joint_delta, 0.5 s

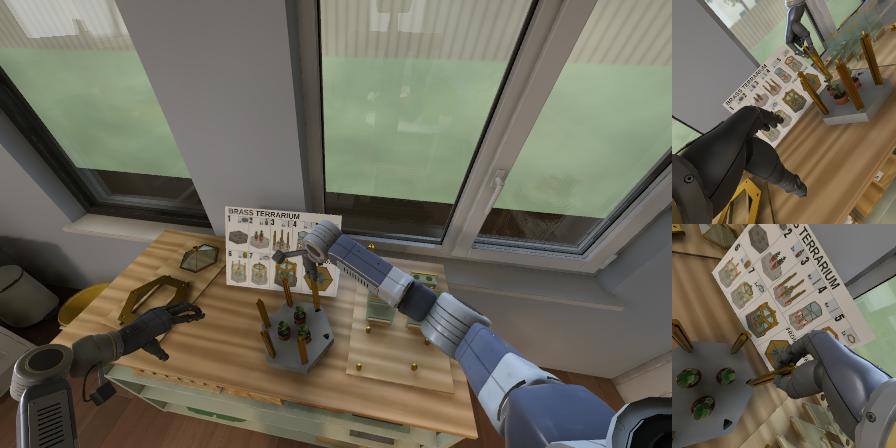R joints 3 54 -58 64 29 -73 33, 586 20 196, -15 -4 -99, 95 26 -15, 5, tips 15 35 124, 24 54 126, 6 57 125, -10 43 56, -22 42 51. L joints 86 23 -51 84 72 -82 -75, 446 355 174, 26 -22 -94, -72 60 -34, 96, tips 15 12 123, 21 -106 124, 4 -106 125, -13 -107 122, -28 -104 102. Torso joints 733. Base. Camera 118 -6 802, 75 -7 -66, -9 -100 0

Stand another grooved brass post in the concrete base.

R497487498486494522495495t502510497i498494497m500494497r500499500l500500500
